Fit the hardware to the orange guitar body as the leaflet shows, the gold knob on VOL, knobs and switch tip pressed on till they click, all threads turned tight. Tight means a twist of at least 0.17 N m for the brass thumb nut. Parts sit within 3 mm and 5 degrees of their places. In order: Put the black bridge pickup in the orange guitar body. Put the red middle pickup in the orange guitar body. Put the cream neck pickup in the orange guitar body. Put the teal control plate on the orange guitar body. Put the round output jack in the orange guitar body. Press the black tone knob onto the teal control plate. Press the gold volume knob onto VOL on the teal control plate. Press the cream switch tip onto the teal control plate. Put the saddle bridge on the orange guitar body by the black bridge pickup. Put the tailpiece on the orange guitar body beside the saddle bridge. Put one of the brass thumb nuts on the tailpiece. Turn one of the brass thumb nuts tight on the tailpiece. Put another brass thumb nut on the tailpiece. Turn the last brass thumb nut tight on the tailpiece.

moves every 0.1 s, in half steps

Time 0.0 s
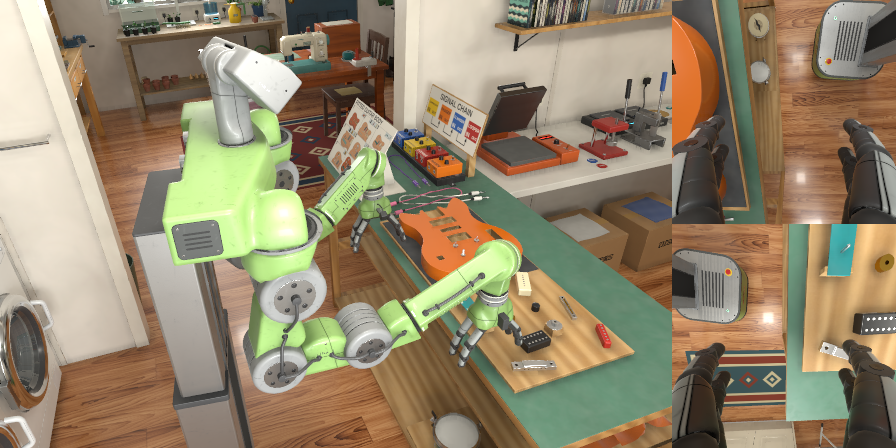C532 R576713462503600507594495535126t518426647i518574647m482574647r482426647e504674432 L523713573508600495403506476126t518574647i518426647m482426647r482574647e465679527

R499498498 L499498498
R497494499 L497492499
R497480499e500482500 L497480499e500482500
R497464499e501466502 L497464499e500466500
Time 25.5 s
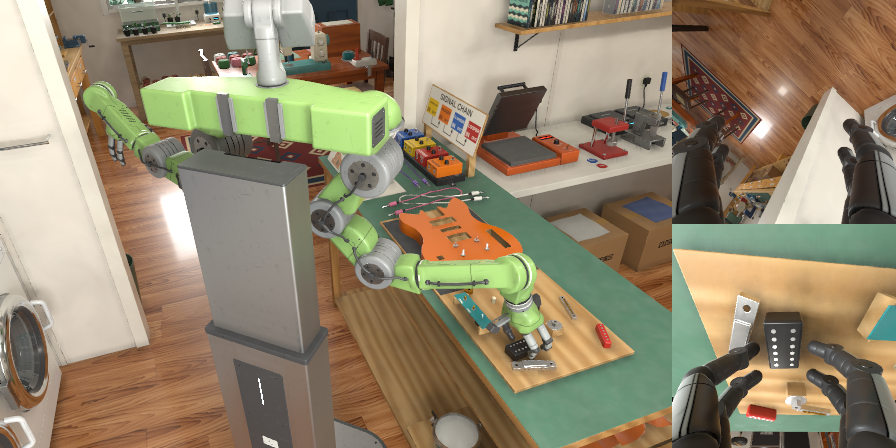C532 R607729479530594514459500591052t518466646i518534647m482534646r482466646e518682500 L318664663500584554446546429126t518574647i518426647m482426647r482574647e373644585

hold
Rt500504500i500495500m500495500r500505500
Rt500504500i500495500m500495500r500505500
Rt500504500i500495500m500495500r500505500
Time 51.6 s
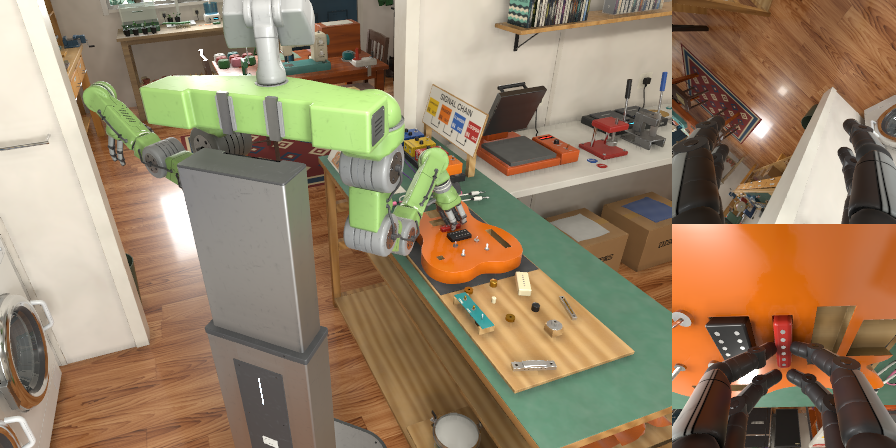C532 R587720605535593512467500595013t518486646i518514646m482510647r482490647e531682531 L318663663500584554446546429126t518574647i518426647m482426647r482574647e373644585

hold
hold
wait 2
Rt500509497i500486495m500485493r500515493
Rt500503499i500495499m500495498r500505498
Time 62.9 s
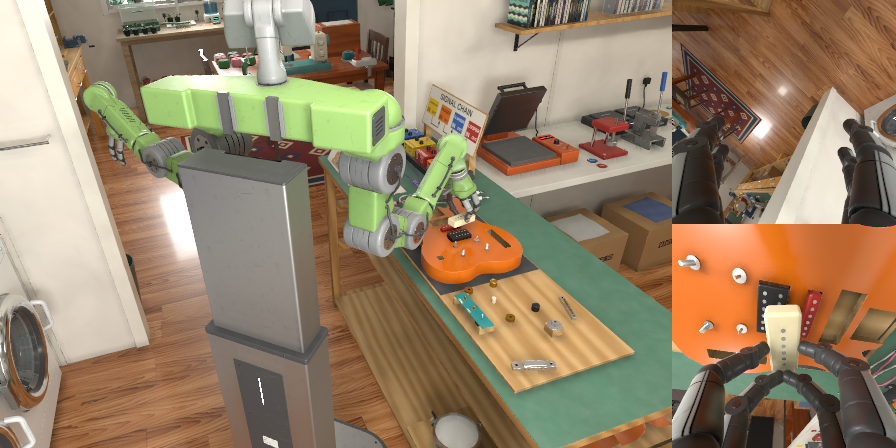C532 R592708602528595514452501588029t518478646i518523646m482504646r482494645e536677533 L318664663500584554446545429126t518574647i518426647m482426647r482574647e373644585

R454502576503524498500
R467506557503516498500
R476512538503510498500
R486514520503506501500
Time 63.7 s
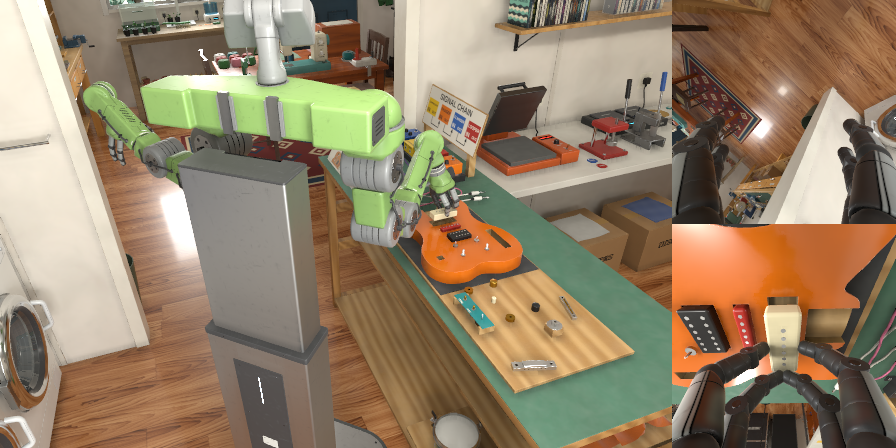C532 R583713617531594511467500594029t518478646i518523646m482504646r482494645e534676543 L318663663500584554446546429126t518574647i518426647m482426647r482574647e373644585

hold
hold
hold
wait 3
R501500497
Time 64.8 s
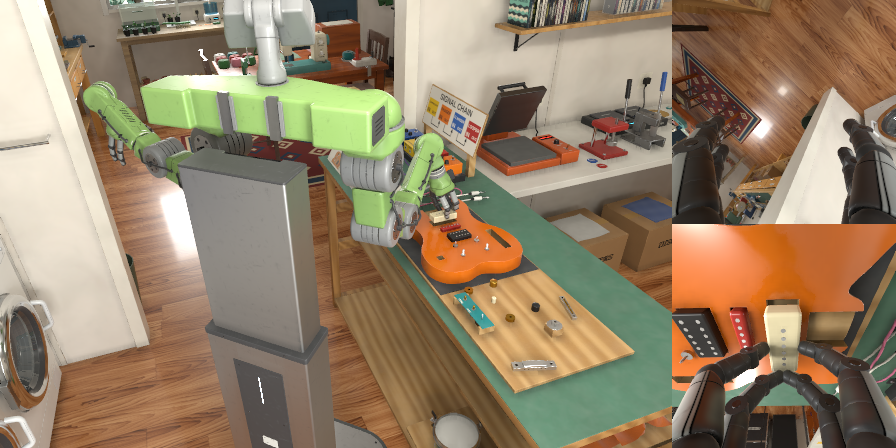C532 R583715617532594511467500594029t518478646i518523646m482504646r482494645e533677542 L318664663500584554446545429126t518574647i518426647m482426647r482574647e373644585

R501510497
R501508497
R501510497
R501510497
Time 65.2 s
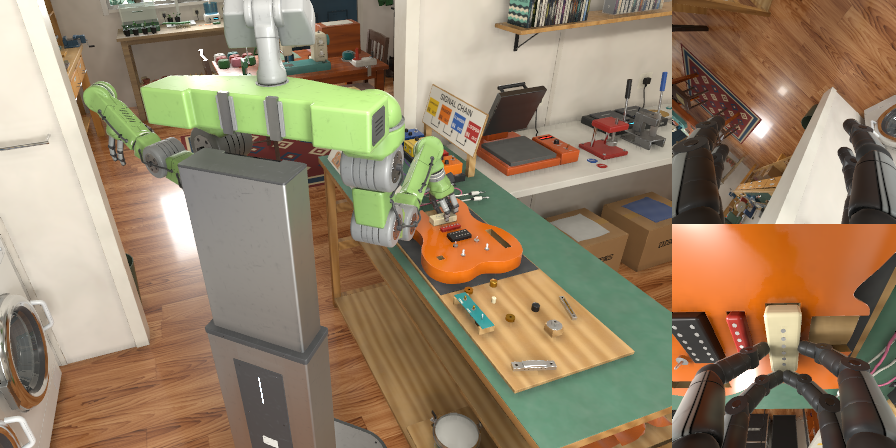C532 R583718617532594511467500594029t518478646i518523646m482504646r482494645e533678542 L318664663500584554446546429126t518574647i518426647m482426647r482574647e373644585

R501510497
R501510497
R501508497
R501506497
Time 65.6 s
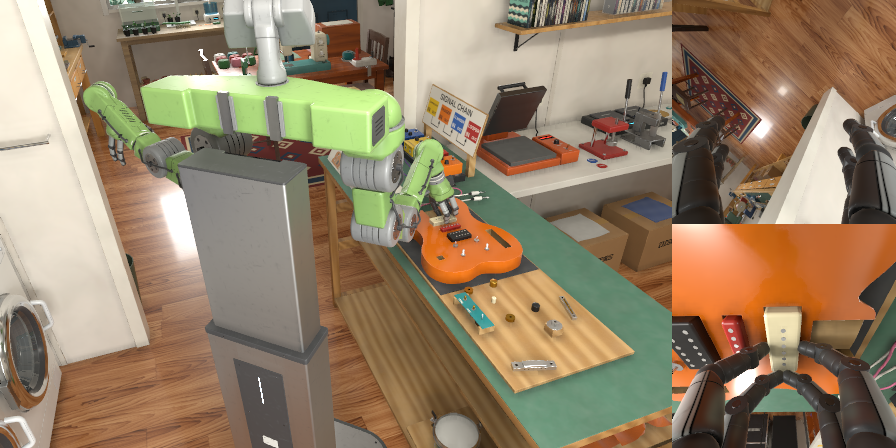C532 R583720617532594511467500594029t518478646i518523646m482504646r482494645e533679542 L318663663500584554446546429126t518574647i518426647m482426647r482574647e373644585

R501504497
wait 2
Rt500516494i500477492m500479488r500521489
R501504497500500500500t500508497i500489497m500490495r500510495
Rt500499500i500500501m500499500r500500501
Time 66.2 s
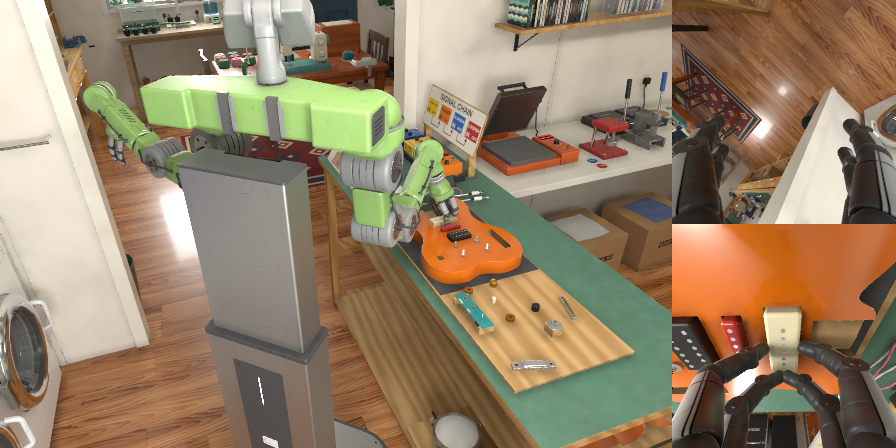C532 R583720618532594511467500594030t518477646i518523646m482504646r482493646e533679542 L318664663500584554446546429126t518574647i518426647m482426647r482574647e373644585

Ri500501500m500501500r500499500
Rt500499500i500502500m500501500r500499500
Rt500499500i500503500m500502499r500499499
Rt500498499i500504500m500503499r500497499
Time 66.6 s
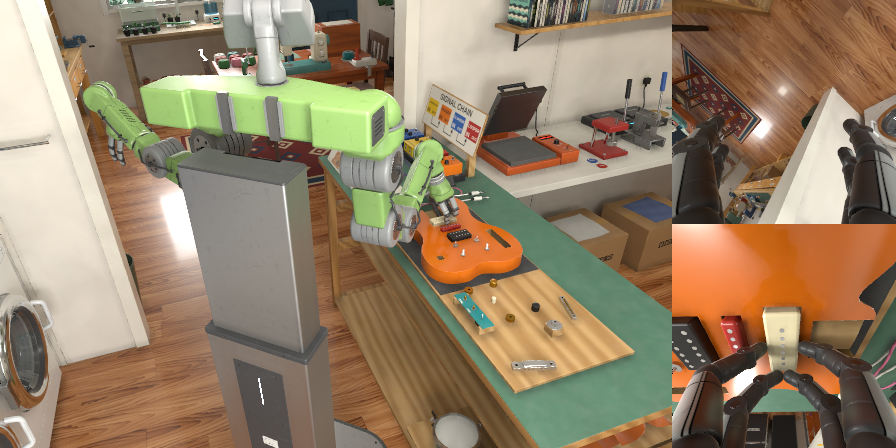C532 R583720618532594511467500594033t518475646i518524646m482506646r482491646e533679542 L318664663500584554446546429126t518574647i518426647m482426647r482574647e373644585

Rt500491500i500511500m500514500r500486500
Rt500489500i500513501m500520501r500481501
R500502496t500489501i500514501m500518501r500484501
Ri500511501
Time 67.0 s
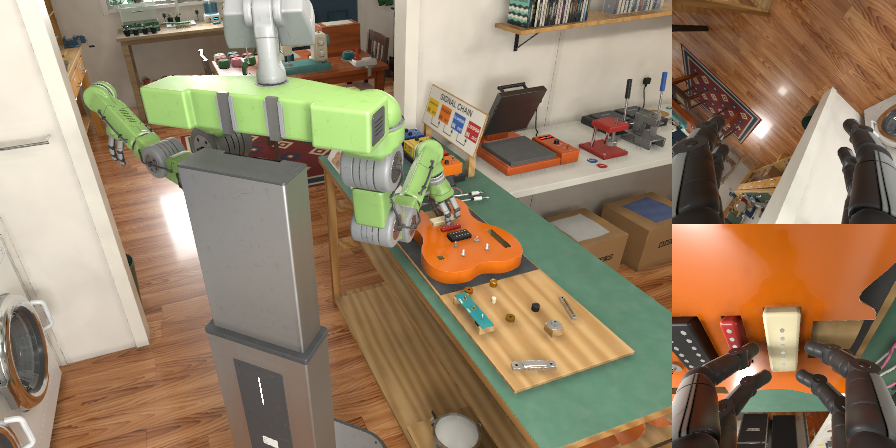C532 R583720618532594511467500594049t518466646i518531646m482521646r482477646e533679542 L318663663500584554446546429126t518574647i518426647m482426647r482574647e373644585

Ri500505500m500505500
Rt500497500i500496500
Ri500492500
Ri500492500
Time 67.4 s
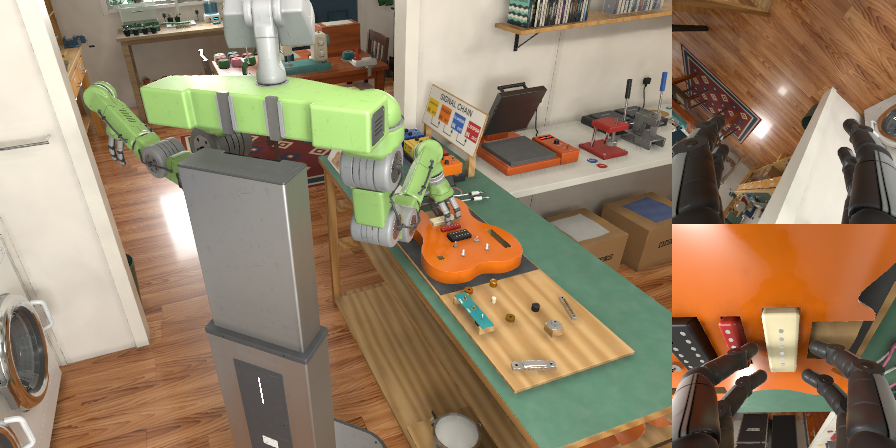C532 R583720618532594511467500594054t518465646i518535647m482529646r482471647e533679542 L318664663500584554446546429126t518574647i518426647m482426647r482574647e373644585

Ri500494500
Rt500497501
Rt500499501i500500499
Rt500504501i500501500
hold
Rt500505500
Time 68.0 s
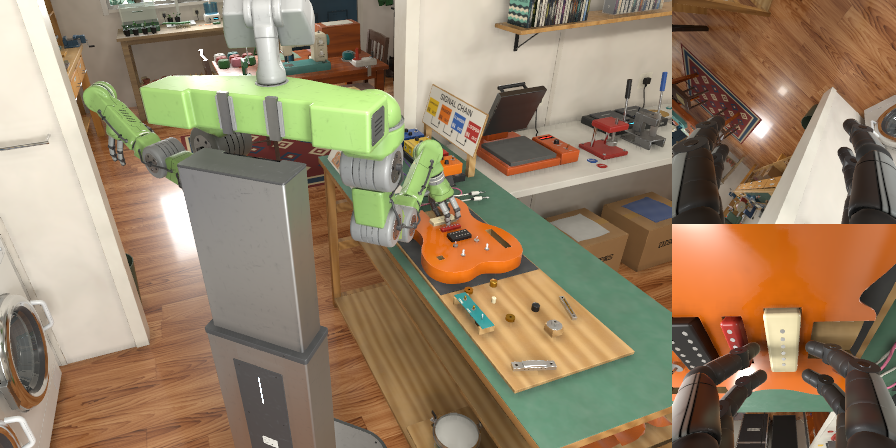C532 R583720617532594511467500594050t518466647i518532647m482529646r482471647e533679542 L318663663500584554446546429126t518574647i518426647m482426647r482574647e373644585

Rt500505499i500493499m500493499r500507499
Rt500511497i500483496m500484496r500516496
Rt500514496i500476493m500479493r500521493
Rt500507498i500482495m500489496r500511496
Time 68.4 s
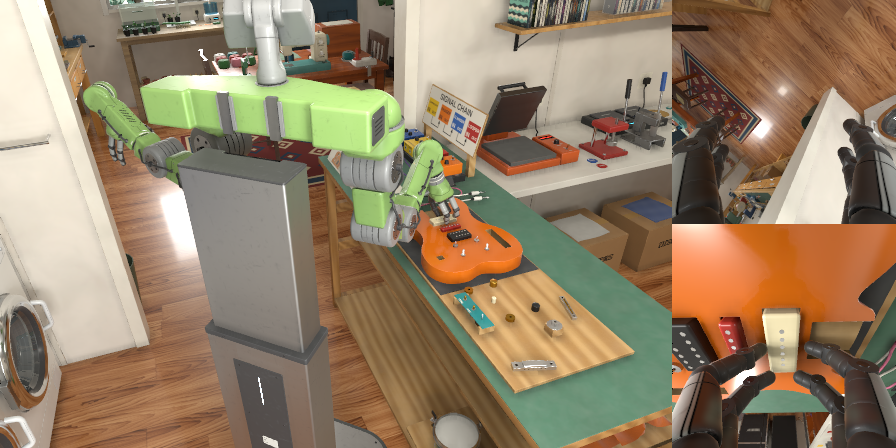C532 R583720618532594511467500594039t518475645i518530646m482515643r482486643e533679542 L318664663500584554446545429126t518574647i518426647m482426647r482574647e373644585

Rt501495502i500499501m500514504r500486504
hold
Rt501495503m500515504
Rt500495502i500497500
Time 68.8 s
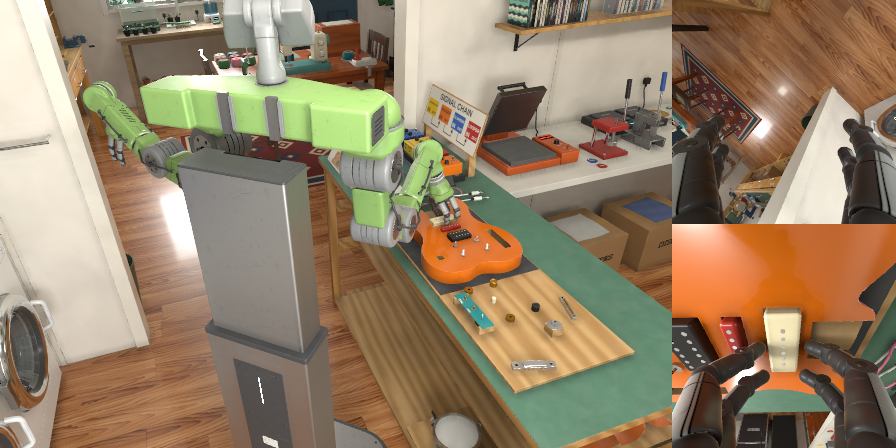C532 R583720617532594511467500594043t519473646i518531647m482527647r482473647e533679541 L318663663500584554446546429126t518574647i518426647m482426647r482574647e373644585

Ri500496499
R502500499r500499500
Ri500496499
R502500496t500496500i500496499
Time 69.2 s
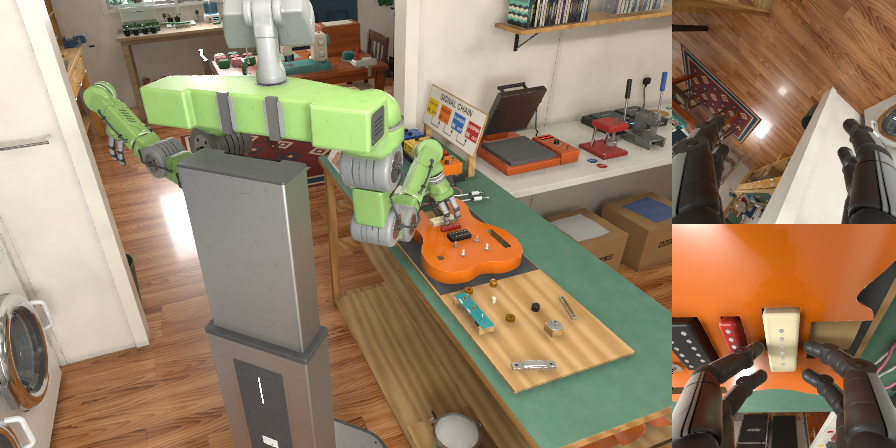C532 R583720618531594511467500594044t519471647i518530647m482529647r482472647e533679542 L318664663500584554446545429126t518574647i518426647m482426647r482574647e373644585

hold
Ri500496499
Rt500499500
R502490496t500501500i500495499
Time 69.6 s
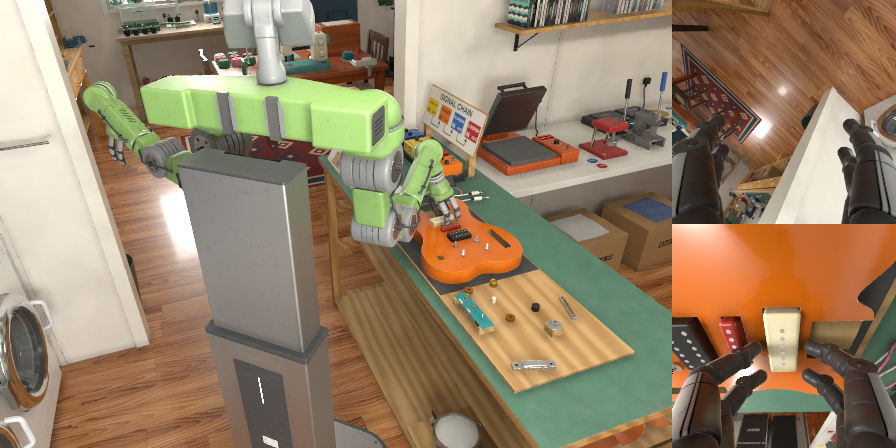C532 R583720618531594511467500594047t519468647i518531647m482529647r482472647e533679542 L318663663500584554446546429126t518574647i518426647m482426647r482574647e373644585

R502478496
R501468497t500502500i500498500
R501466497t500502500i500502501
R499476498
